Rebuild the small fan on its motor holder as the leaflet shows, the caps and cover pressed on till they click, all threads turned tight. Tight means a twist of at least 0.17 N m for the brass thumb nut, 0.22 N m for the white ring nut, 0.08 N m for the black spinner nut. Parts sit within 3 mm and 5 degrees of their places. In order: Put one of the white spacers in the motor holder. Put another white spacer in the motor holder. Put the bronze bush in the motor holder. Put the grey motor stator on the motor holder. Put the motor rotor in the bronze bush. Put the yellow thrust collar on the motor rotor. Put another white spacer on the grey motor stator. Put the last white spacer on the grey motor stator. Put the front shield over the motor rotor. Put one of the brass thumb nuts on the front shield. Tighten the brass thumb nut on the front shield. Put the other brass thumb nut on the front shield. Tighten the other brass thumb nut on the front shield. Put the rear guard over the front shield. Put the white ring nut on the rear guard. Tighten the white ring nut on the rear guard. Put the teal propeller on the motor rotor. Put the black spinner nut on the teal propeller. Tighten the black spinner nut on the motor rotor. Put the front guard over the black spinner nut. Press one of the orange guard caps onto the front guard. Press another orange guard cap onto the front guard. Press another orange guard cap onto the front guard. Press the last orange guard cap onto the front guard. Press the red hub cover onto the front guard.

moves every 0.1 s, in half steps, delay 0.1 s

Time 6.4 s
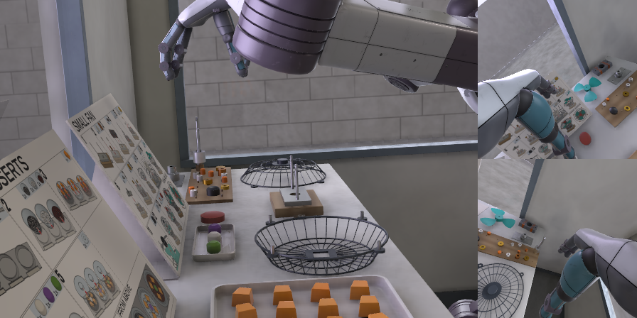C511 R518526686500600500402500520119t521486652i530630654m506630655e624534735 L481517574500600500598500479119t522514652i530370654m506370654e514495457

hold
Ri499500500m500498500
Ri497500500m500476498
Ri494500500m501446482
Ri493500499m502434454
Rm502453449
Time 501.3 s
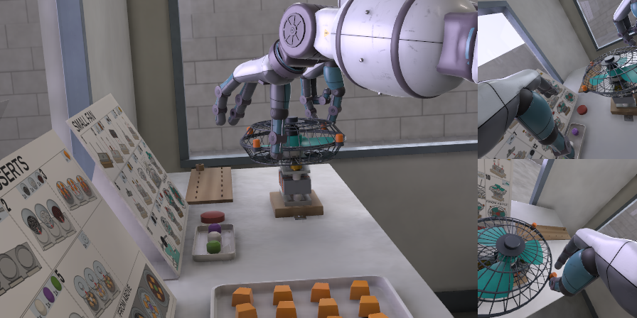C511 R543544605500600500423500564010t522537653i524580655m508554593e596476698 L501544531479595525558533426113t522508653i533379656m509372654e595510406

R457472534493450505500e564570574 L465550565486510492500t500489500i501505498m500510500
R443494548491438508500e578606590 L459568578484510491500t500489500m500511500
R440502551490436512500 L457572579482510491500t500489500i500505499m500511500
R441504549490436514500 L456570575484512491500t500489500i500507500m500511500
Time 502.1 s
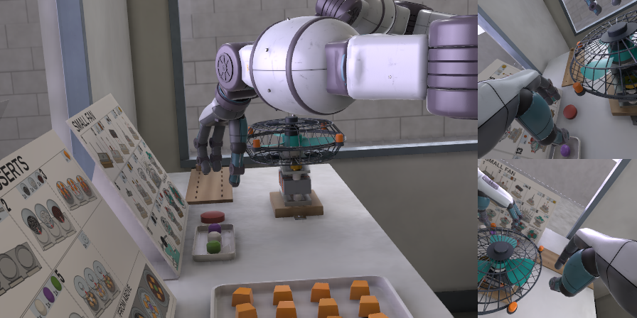C511 R522541620491599488401490488010t522537653i524580655m508554593e624502721 L486569558495600506548508413066t522485653i534398655m509399654e563512438

R443506546493436519500 L465568565488510492500t500497500i500505500m500503500
R446508542493440519500 L475562543491506495500t500499500i500501500
R448504539495446519500 L486550523496504499500t500492500i500505500m500505500
R452502537495450519500 L495532505t499499500i500501500m500501500
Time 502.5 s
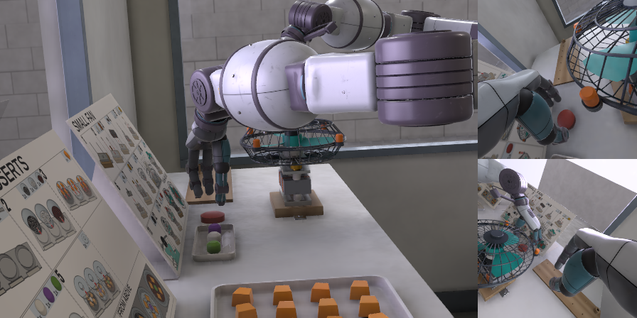C511 R512541627487597481414479454010t522537653i524580655m508554593e628506724 L480581567500600500544500410060t522483653i534402655m509402654e556516450

R453502534497450521500 L500514500t500493500i500504500m500503500
R455504534497452519500 Lt500502500i500499500m501498500
R460504529499460516500
R471504521498472513500 Lm500498500
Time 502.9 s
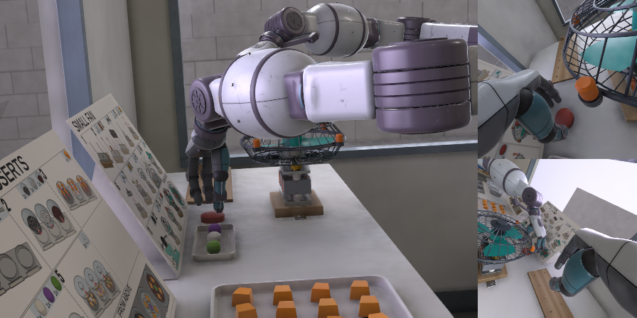C511 R502541634482595474437469429010t522537653i524580655m508554593e625511723 L480584568500600500544500410054t522479653i534404655m509404654e555518451

R485502509499484508500
R496500503500494502500 Lt500501500
L500498500
hold
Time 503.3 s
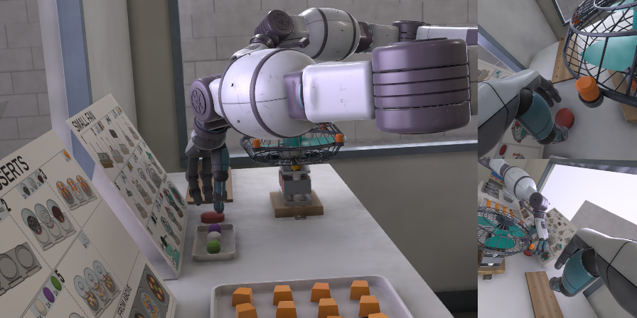C511 R499541636480594472446466423010t522537653i524580655m508554593e622513722 L480584568500600500544500410058t521481653i534403655m509403654e555518451

R500502500
hold
hold
R500502500
Re500494500
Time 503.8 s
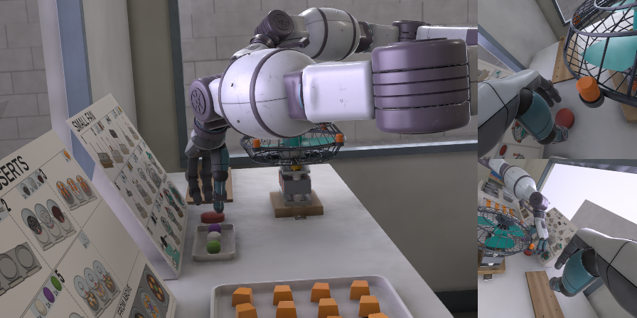C511 R500542636480594472446466423010t522537653i524580655m508554593e622513722 L480584568500600500544500410058t521481653i534403655m509403654e555518451

R500502500
hold
hold
L500512500
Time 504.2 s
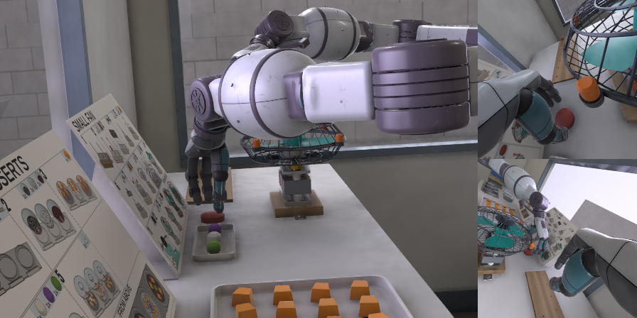C511 R500542636480594472446466423010t522537653i524580655m508554593e622513722 L480584568500600500544500410058t521481653i534403655m509403654e555518451

L502526500e500506500
L502534500
L500526500
L500516500
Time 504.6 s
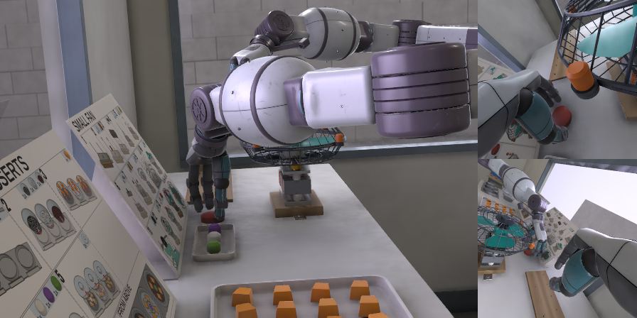C511 R499542636480594472446466423010t522537653i524580655m508554593e622513722 L480588568500600500544500410058t521481653i534403655m509403654e555520451

hold
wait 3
Lt500496500i500503500m500503500
Lt500495500i500505500m500505500
Lt500495500i500505500
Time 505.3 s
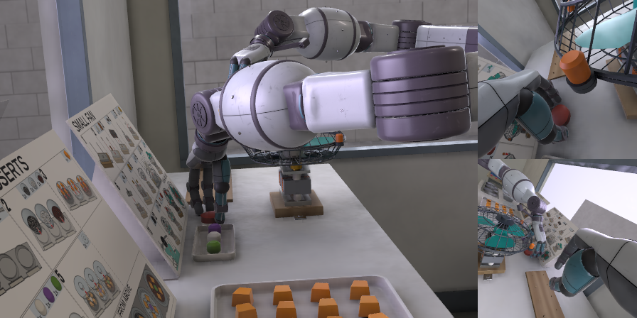C511 R500542636480594472446466423010t522537653i524580655m508554593e622513722 L480590568500600500544500410055t522479653i534404655m509404654e555521452

Lt500496500i500505500m500505500
Lt500496500i500505500m500505500
Li500505500m500505500
Lt500501500i499500500m500505500
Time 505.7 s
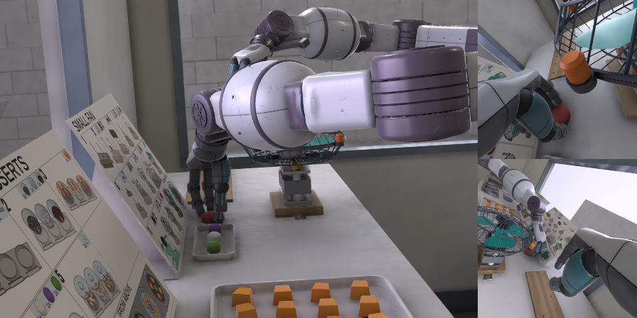C511 R500542636480594472446466423010t522537653i524580655m508554593e622513722 L480589568500600500544500410044t522475653i534411655m509411654e555521452

Lt500498500i500501500m501500500
Lt500494499i500502499m500501499
Lt501489498i500505499m500502499
L500494500
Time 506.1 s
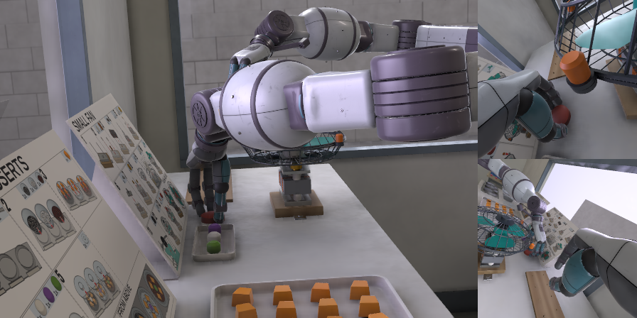C511 R500542636480594472446466423010t522537653i524580655m508554593e622513722 L480589568500600500544500410043t522474653i534411654m509411654e555521452

L500480500m500504499
L500464500i499506499m500505499
L500454500
L500460500e500476500
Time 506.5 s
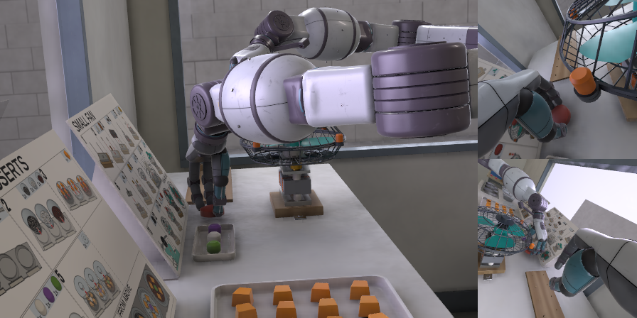C511 R500542636480594472446466423010t522537653i524580655m508554593e622513722 L480584568500600500544500410042t522474653i534411654m509412654e555518451

L500478500
hold
hold
hold
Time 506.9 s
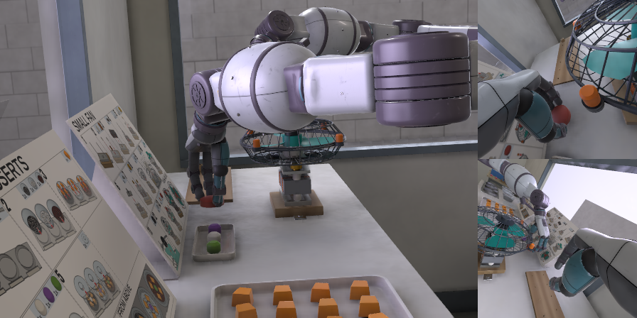C511 R500542636480594472446466423010t522537653i524580655m508554593e622513722 L480581568500600500544500410042t522474653i534412654m509412654e555516451

L500470500
L500438500
L500410500e502458500
L502408500e502452502
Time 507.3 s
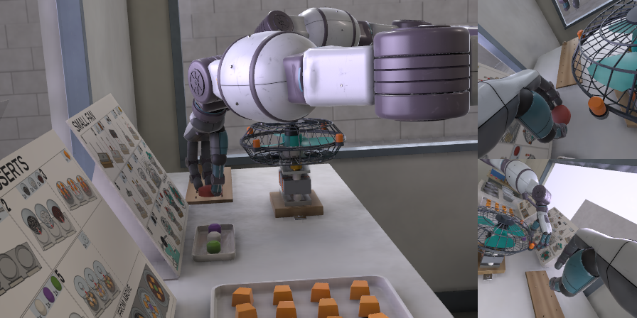C511 R499542636481594472446466423010t522537653i524580655m508554593e622513722 L480573568500600500544500410042t522474653i534412654m509412654e555514451

L500402502e503450504
L502404502e503456504
L504402501500498500500e503458504
L513406504500494500500e506452501
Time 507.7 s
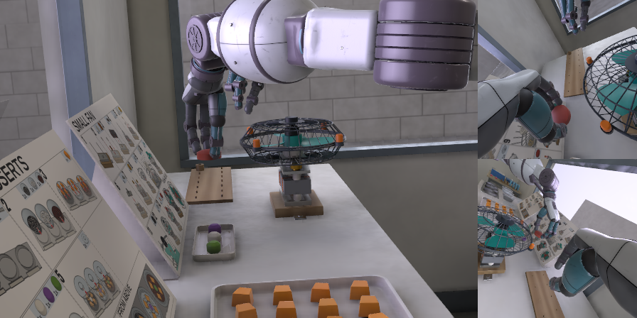C511 R500542636481594472446466423010t522537653i524580655m508554593e622512722 L480554568499600500544500410042t522474653i534412654m509412654e556505451

L537414514500484500500e511444494
L565428521500472498500e520430488
L591454531500460498500
L601476535500454500500
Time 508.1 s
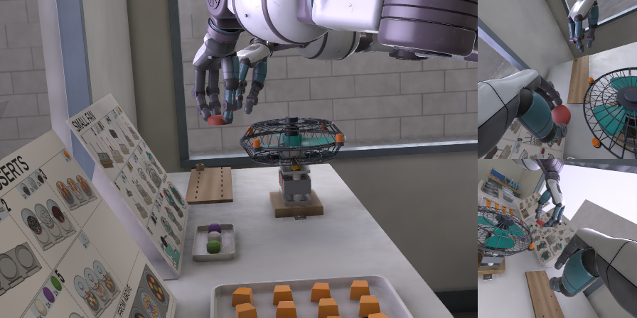C511 R500542636481594472446466423010t522537653i524580655m508554593e622513722 L492537571500600500559500420042t522474653i533412654m509412654e560490449

L608490540500452500500
L608492538500450498500e513434518
L608492538500450498500e509432531
L602494537500454500500e504438538
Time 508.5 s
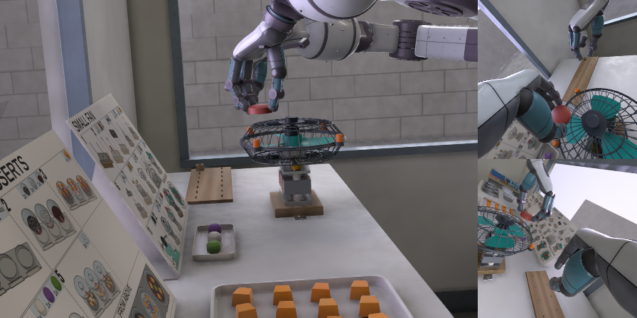C511 R499542636481594472446466423010t522537653i524580655m508554593e622513722 L510535578500600500580500441042t522474653i533412654m509412654e562481450

L578514527500466500500e497464539
L545530517498480498500
L517530505498490498500
hold
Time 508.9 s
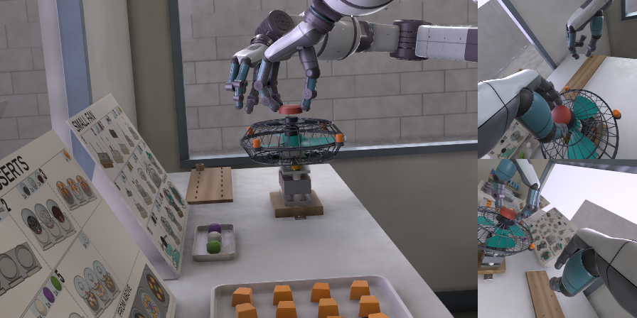C511 R500542636481594472446466423010t522537653i524580655m508554593e622513722 L524539583500600500591500459042t522474653i533412654m509412654e562473457

L500500500
hold
hold
hold
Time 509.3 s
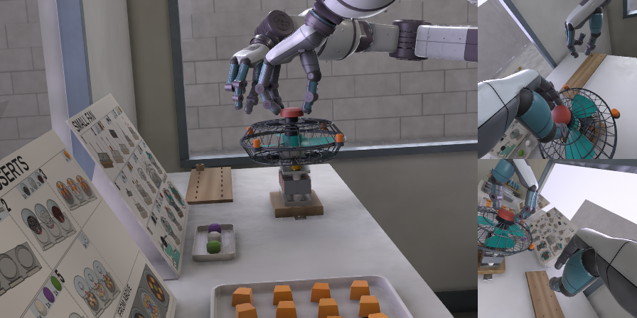C511 R500542636480594472446466423010t522537653i524580655m508554593e622513722 L524539583500600500591500459042t522474653i533412654m509412654e562473457

L498504500
L498506500
L498508500
L498508500
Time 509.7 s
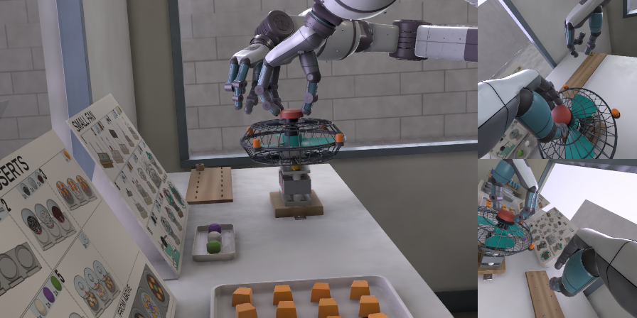C511 R500542636480594472446466423010t522537653i524580655m508554593e622513722 L524540583500600500591500459042t522474653i533412654m509412654e562474457

hold
hold
L500500500
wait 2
L500504498
L500508498
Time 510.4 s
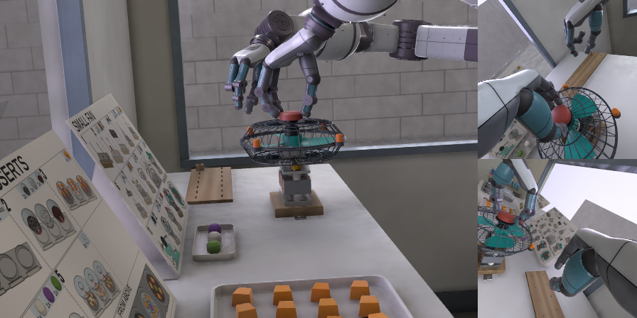C511 R500542636480594472446466423010t522537653i524580655m508554593e622513722 L524541583500600500591500459042t522474653i533412654m509412654e561474457

hold
hold
hold
hold
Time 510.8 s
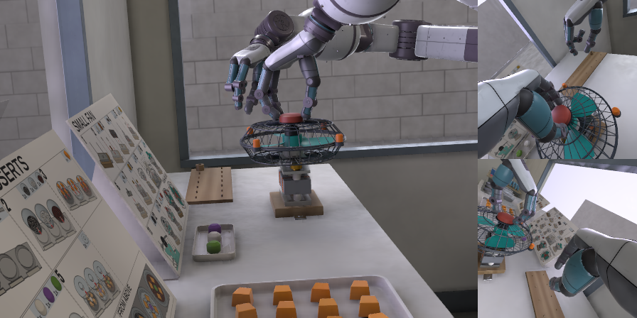C511 R500542636480594472446466423010t522537653i524580655m508554593e622513722 L524542583500600500591500459042t522474653i533412654m509412654e561475457

hold
Lt500495500i500502500m500502500
Lt499500500i500501500m500501500
Lt500501500i500499500m500499500
hold
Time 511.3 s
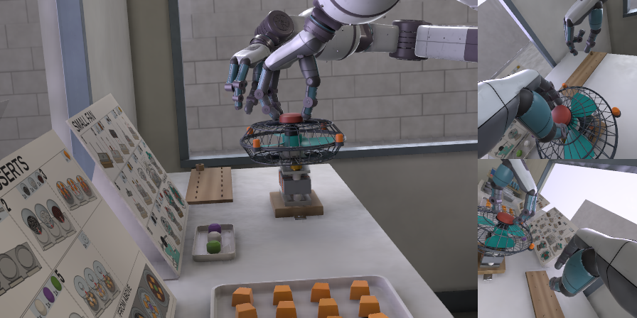C511 R500542636480594472446466423010t522537653i524580655m508554593e622513722 L524542583500600500591500459044t522475653i534411655m509412655e561475457

Lt500501500i500499500m500499500
Li500498500m500498500
Lt500505500i500495500m500495500
Lt500506500i500494500m500493500
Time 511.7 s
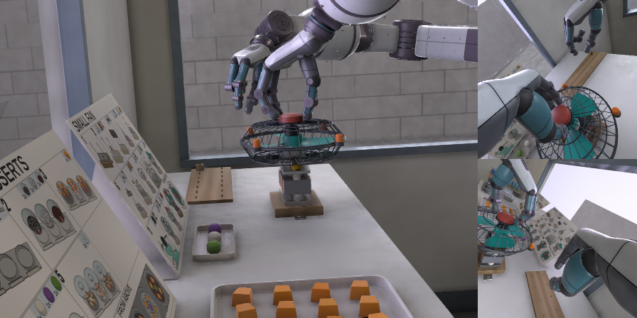C511 R500542636480594472446466423010t522537653i524580655m508554593e622513722 L524542583500600500591500459049t521477653i534408655m509409655e561475457

Lt500504500i500495500m500494500
hold
hold
hold
L500494500
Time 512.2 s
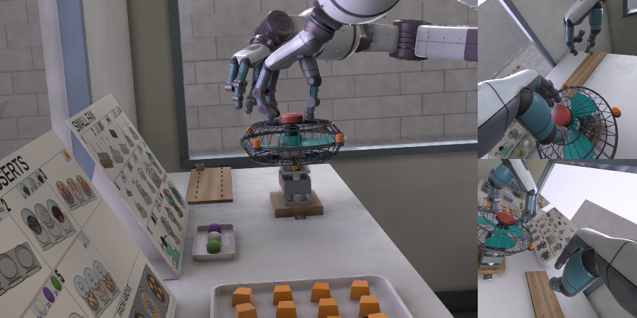C511 R500542636480594472446466423010t522537653i524580655m508554593e622513722 L524542583500600500591500459058t521481653i534403655m509403655e561475457

L500482502
L498472502
L500470500e508484497
L500478500e508484497
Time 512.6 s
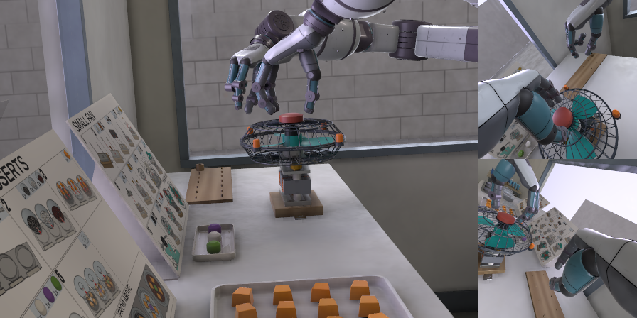C511 R500542636480594472446466423010t522537653i524580655m508554593e622513722 L524537583500600500591500459058t521481653i534403655m509403655e562473457

hold
hold
hold
hold
Lt500497500i500502500m500502500
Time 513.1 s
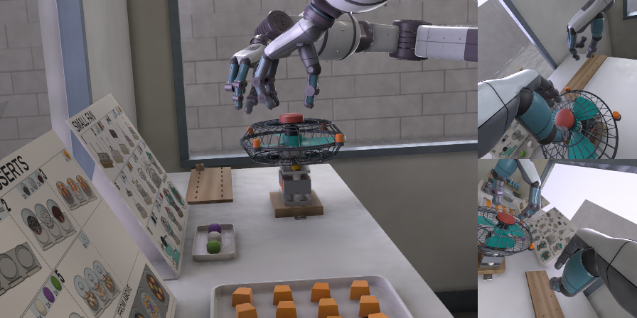C511 R499542636481594472446466423010t522537653i524580655m508554593e622513722 L524536583500600500591500459058t521481653i534403655m509403655e562472457

Lt500493500i500505500m500505500
Lt500494500m500505500
Lt500495500i500505500m500505500
Lt500496500i500505500m500505500
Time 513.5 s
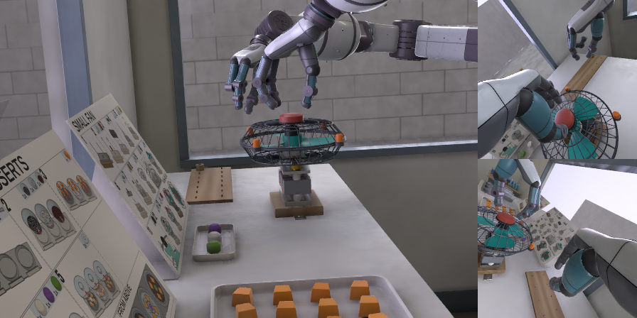C511 R500542636480594472446466423010t522537653i524580655m508554593e622513722 L524536583500600500591500459046t522475653i534408655m509408655e562472457

Li500505500m500506500
Lt500497500i500505500m500506500
Lt500496500i500505500m500506500
Lt500496500i500505500m500506500
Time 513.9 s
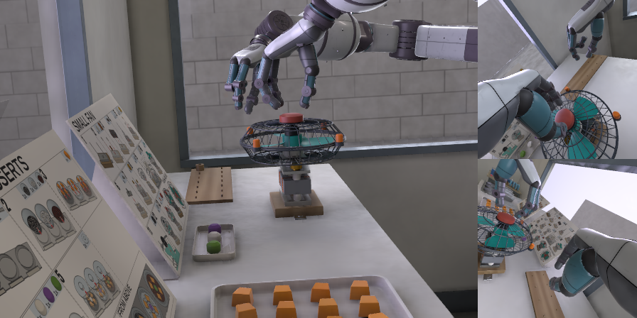C511 R500542636480594472446466423010t522537653i524580655m508554593e622513722 L524536583500600500591500459037t522472653i534414655m509415655e562472457

Lt500496500i500505500m500506500
Lt500496500i500505500m500506500
Lt500496500i500505500m500506500
Lt500495500i500505500m500506500
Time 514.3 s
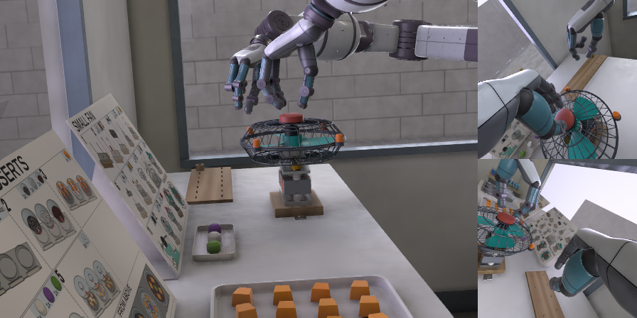C511 R500542636480594472446466423010t522537653i524580655m508554593e622513722 L524536583500600500591500459025t522467653i534420655m509422655e562472457

Lt500495500i500505500m500506500
Lt499495500i500505500m500506500
Lt499495500i500505500m500506500
Lt500495500i500506500m500506500
